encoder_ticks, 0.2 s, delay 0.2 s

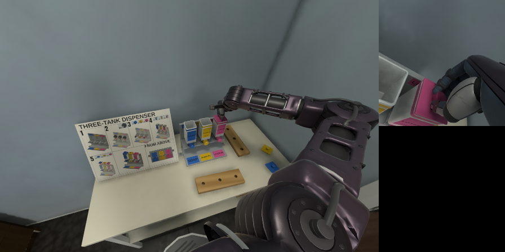R joints 102 91 -111 111 51 -63 65, 427 -462 247, 0 -5 -100, 83 -56 3, 8, tips 11 28 103, 18 48 105, 3 49 104, -8 36 47, -18 35 42. Torso joints 736. Base. Head -36 45. Camera 112 -47 680, 57 -41 -71, -59 -81 0
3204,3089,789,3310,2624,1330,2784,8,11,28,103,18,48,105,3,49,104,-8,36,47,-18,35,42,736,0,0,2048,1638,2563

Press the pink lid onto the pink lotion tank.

3203,3092,794,3314,2629,1319,2778,0,15,42,98,19,41,102,5,42,101,-9,36,47,-18,35,42,735,0,0,2048,1638,2563
